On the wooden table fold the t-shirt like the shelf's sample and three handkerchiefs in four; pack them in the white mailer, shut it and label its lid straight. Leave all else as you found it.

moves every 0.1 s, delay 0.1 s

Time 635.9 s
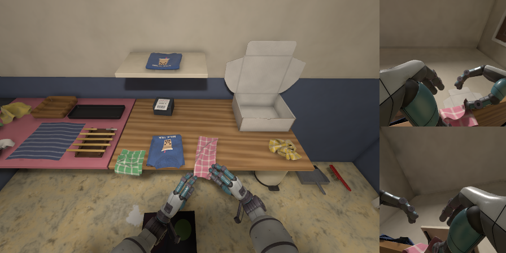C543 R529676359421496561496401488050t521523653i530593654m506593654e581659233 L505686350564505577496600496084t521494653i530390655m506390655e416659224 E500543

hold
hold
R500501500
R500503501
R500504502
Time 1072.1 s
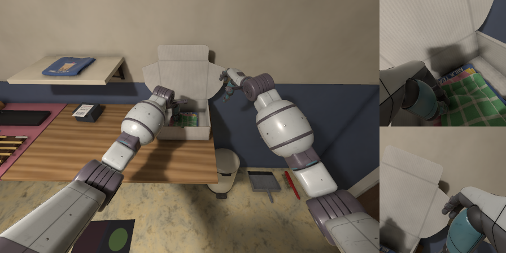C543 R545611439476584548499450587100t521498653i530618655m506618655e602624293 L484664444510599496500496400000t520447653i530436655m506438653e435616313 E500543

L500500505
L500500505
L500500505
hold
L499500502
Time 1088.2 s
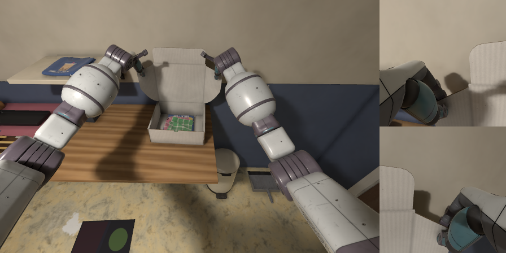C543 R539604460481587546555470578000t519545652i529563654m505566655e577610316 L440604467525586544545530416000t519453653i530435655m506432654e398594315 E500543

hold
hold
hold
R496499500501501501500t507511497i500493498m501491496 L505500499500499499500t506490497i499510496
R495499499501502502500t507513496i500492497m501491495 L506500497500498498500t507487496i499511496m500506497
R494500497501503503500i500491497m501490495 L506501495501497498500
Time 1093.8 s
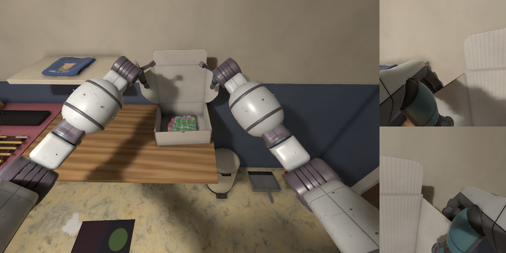C543 R535607450480585548552468579050t522523653i530593655m506594654e589613310 L444607450518587547552532421051t522478653i530407655m506406654e393604306 E500543

hold
Ri499499499
hold
R500500500
R502501499499499499500 L498500498499501501500
R504501498498498498500 L497501497499502501500
R505501497498497497500i501500500 L495501496499502501500
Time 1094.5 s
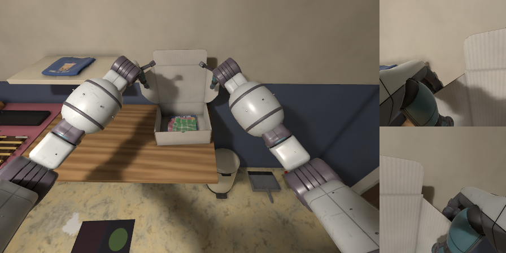C543 R536608450480586547551468580050t522523653i529592654m506594654e590612310 L444608449518587546551532420051t522478653i530407655m506406654e392604306 E500543

R504502496498497497500 L496502495499503502500
R503502496499497498500i500501500e510496499 L498502494
R501501496499497498500e509497499 L500502493499502501500
R500500496499497498500 L502501493499502501500e494498498
R498500496499497499500 L504500494499501502500e495497499
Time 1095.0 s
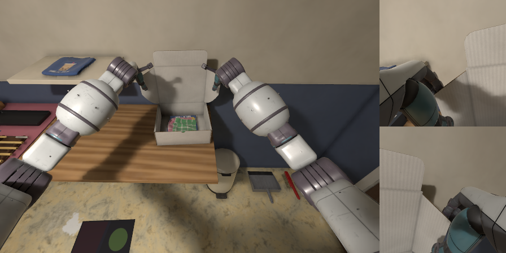C543 R537609448482588544545468583051t522523653i530593654m506594654e594611310 L442609446518588544547532417051t522478653i530406655m506406654e389604304 E500543

R497500497499498499500 L505500494
R496501497499497499500i501499500 L505500494499501501500
R496500497499497498500 L506501494499502502500
R496500497499497498500 L507500495499502502500
R496500498499497499500 L508500496499502501500i501502500
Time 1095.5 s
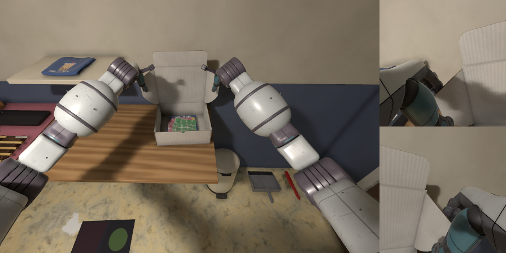C543 R536609446482589542541468586051t522523653i530594654m506594654e595611309 L445609443516589543544532416051t522478653i529406655m506406654e388603303 E500543

R496500498499496499500 L507499496499502501500
R495500498499496499500i500499501 L508500496499503501500
R495500498500496499500 L508500496499503501500
R495500498500496499500i500498500 L508500497499503501500i500502499
R495500498499496499500 L508500497500503501500
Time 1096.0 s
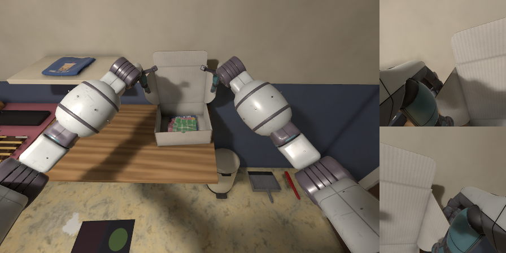C543 R533609445481590540534468588051t522523653i530594655m506594654e596610310 L449609441516590540540532414051t522478653i530406655m506406654e388603304 E500543

R494500498499496499500 L509499498500503501500
R494500498500495499500 L509499498500503501500
R494500498500495499500 L509499499500503501500i501502500
R495500498500495500500 L509500499500504501500
R494500499500495500500 L510499499499504500500
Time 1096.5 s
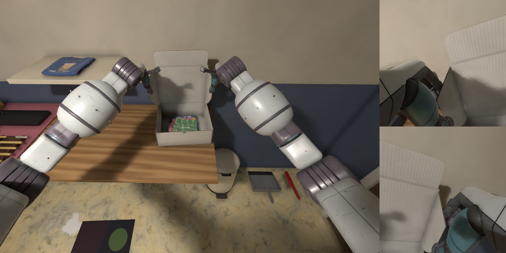C543 R531609444480591537526468591050t522523653i530593655m506594654e597609310 L452609440516591539535532412051t522478653i530407654m506406654e389603304 E500543

R494500499499496500500 L509499498499503500500
R495500499499497499500 L507499499500503500500
L504500499i501501501
R498500499
R499500499500499500500
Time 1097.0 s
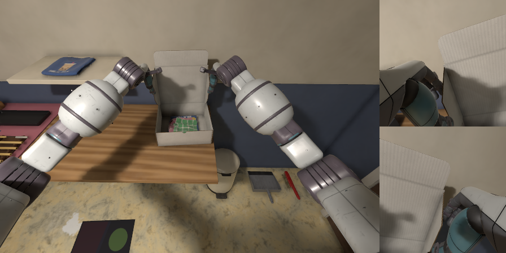C543 R529609443479591536522469592051t522523653i530593655m506594654e597609310 L455609439517591538532532411051t522478653i530407655m506406654e389603304 E500543

hold
L501500501
R499500500 L502500501
R498500501500498500500 L503500501500501500500i500500499
R496500502500497500500 L504500502500502500500
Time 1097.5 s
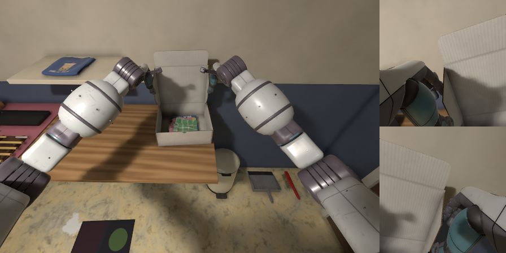C543 R528609443479591536521469593051t522523653i530593655m506594654e597609310 L456609439517591538531532411050t522478653i530408655m506406654e389603304 E500543

R495500502501497501500 L506500503500504500500
R494500502501496501500 L507499503500504500500
R494501502500496500500 L506500503500504500500
R494500502500497500500 L505500503500504500500
R492501502500497500500 L505500503500503500500i500499500
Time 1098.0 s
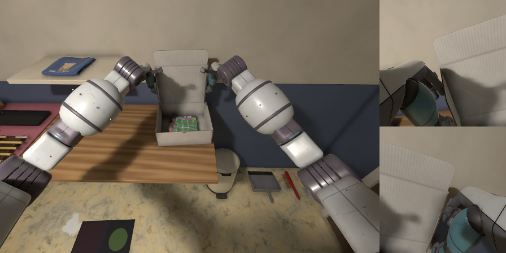C543 R526608444476591535516468593051t522523653i530593655m506594654e596608311 L458609440519591537526532409050t522478653i530408654m506406654e390602305 E500543

R492501502500497500500 L504500504500503500500i500499501
R492500503i501498500 L503500505500503500500
R493500503500498500500 L502501505500503500500i501500501e499494502
R493500503500498500500 L503502504500503500500
R494500503500498500500 L502501504500503500500
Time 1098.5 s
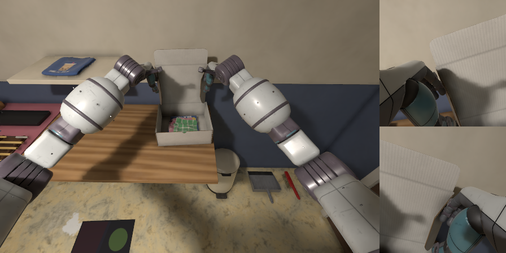C543 R522609446475591534512468594050t522523653i530592655m506594654e594607312 L460609443521591536522532408051t522478653i529406655m506406654e390601306 E500543

R493501503500498500500 L503501505500503500500
R493501503 L503500505500503500500
R493500504500499500500i501501500 L503500505i501502499
R494500503500499500500 L502500505500502500500
R496500503500499500500 L502500504500502500500
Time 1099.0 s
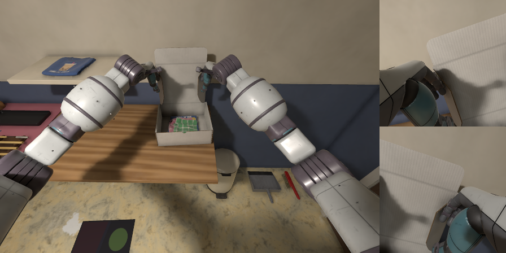C543 R519609447474591534510468594050t522523653i530592655m506594654e592607314 L461609445522591535518532407051t522478653i530407655m506406654e391600308 E500543

R497501502500499500500
Ri500501500
R500500500
Re504497501
Ri500501500
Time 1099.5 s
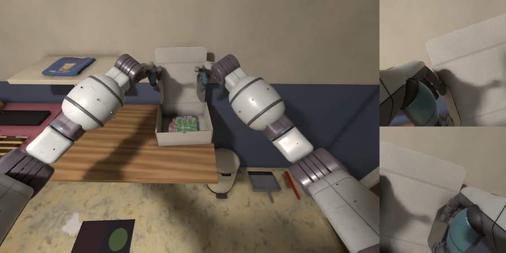C543 R518609448474591533510468594050t522523653i530593655m506594654e592606314 L461609446523591535517532407050t522478653i530407654m506406654e391600308 E500543

hold
hold
Ri500501500 L501500501
R499500500 L503500501i500500501
R498500501 L505500502
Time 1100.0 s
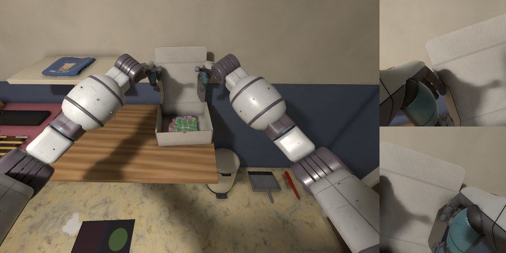C543 R518609448474591533510468594051t522523653i530593655m506594654e592606314 L462609446523591535517532407051t522478653i530407654m506406654e392599308 E500543

L506501502
L506501503i501500500
R499501501 L506501502
Ri501500500 L505500502
R499500501 L504500502
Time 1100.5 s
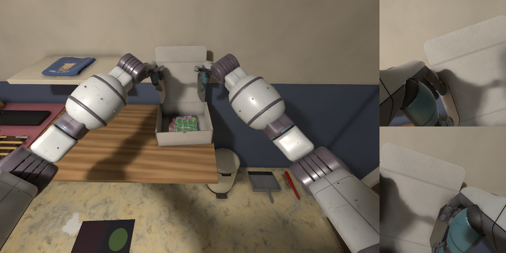C543 R517609448474591533510468594051t522523653i530594654m506594654e592605314 L464609447523591535517532407051t522478653i530407655m506406654e394600310 E500543

R499500500
hold
hold
hold
R503500499 L497501499
R506501497 L494501497i500499499
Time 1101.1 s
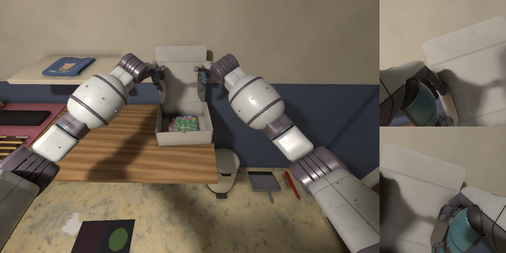C543 R517609448474591534510468594051t522523653i530593654m506594654e592606314 L464609447523591535517532407051t522478653i530407655m506406654e394600310 E500543

R510501495 L490500495
R513501494 L488500494
R515499494 L487500494
R514499493 L486499494
R512498492 L487498492
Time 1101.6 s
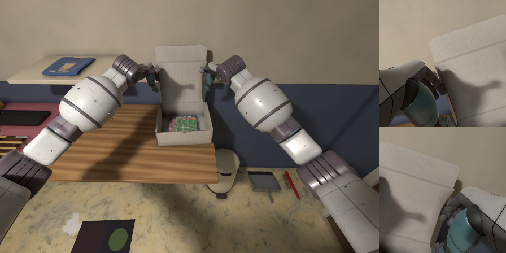C543 R524609445474590534510468594051t522523653i530593654m506594654e597607311 L458609444523591535517532407051t522478653i530406654m506406654e389600306 E500543

R511497491i500499500 L488496491i500500501
R511495491 L488495490
R510496491i499499500 L489495490i499501501e486495493
R508497493 L492497492
R507498495 L493498495
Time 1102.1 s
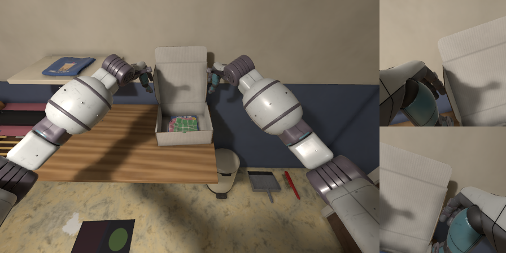C543 R529607440474591534510468594050t522523653i529592654m506594654e603607308 L452607439523591535517532407051t522478653i529406655m506406654e382599302 E500543

L497499497
Ri500501500
Li501501499
hold
Ri501501501
L500500500
R501498500 L499500500
R503493499i501501500 L498500500
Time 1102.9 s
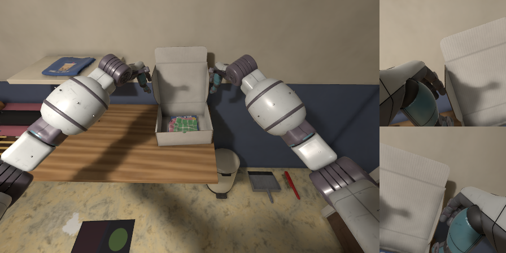C543 R530606440474591534509468594050t522523653i530593655m506594654e604607307 L451606438523591535517532407051t522478653i530407654m506406654e381599301 E500543

R506486498 L496500500
R509481497 L495500500
R509478497 L495500500
R507477498i499500500e508487504 L495500500
R500478500500499500500 L495500501
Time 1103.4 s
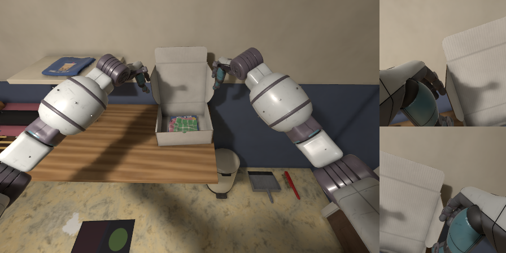C543 R533598438474590534509468594051t522523653i531594655m506594654e607603309 L449606438523591535517532407051t522478653i530407654m506406654e380598301 E500543

R493480504501498500500 L495500501
R486482507502497500500 L496500500
R484482509502497500500 L496500500
R483482509502497500500 L497500501
R484481509502498500500 L498500501
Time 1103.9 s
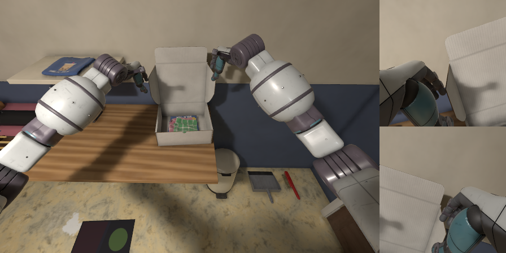C543 R529589441473590534506466594051t522523653i530594655m506594654e604599313 L447606439523591535517532407051t522478653i530407654m506406654e379598300 E500543

R484482508503498500500 L498500500
R485482508503498500500 L498500500
R484484509502497500500 L498500500
R482485510502497500500 L498500500
R481487511502498500500 L498500500
